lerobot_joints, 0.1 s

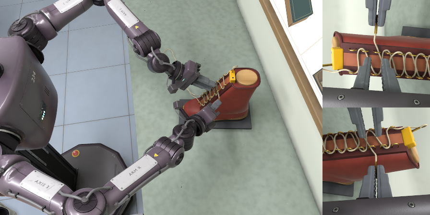R joints 94 31 -116 82 5 1 31, 704 26 221, 61 73 -32, 50 -4 86, 2. L joints 97 42 -106 100 -29 -38 34, 688 101 228, 86 -17 -49, -49 4 -87, 16. Torso joints 714. Base. Camera 565 -500 1103, -5 51 -86, 100 -3 -8
{"right_j1.pos": 93.7, "right_j2.pos": 31.0, "right_j3.pos": -115.7, "right_j4.pos": 81.9, "right_j5.pos": 4.9, "right_j6.pos": 0.6, "right_j7.pos": 30.6, "right_grip.pos": 2, "left_j1.pos": 97.1, "left_j2.pos": 41.6, "left_j3.pos": -105.9, "left_j4.pos": 100.4, "left_j5.pos": -29.0, "left_j6.pos": -37.7, "left_j7.pos": 33.9, "left_grip.pos": 14, "t1.pos": 714.2, "forward.pos": 0.0, "left.pos": 0.0, "turn_left.pos": 0.0}

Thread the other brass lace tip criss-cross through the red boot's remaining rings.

{"right_j1.pos": 96.0, "right_j2.pos": 31.5, "right_j3.pos": -113.6, "right_j4.pos": 83.6, "right_j5.pos": -3.1, "right_j6.pos": -0.7, "right_j7.pos": 37.8, "right_grip.pos": 0, "left_j1.pos": 97.0, "left_j2.pos": 43.6, "left_j3.pos": -106.4, "left_j4.pos": 100.7, "left_j5.pos": -25.1, "left_j6.pos": -33.5, "left_j7.pos": 30.6, "left_grip.pos": 14, "t1.pos": 714.2, "forward.pos": 0.1, "left.pos": 0.0, "turn_left.pos": 0.0}
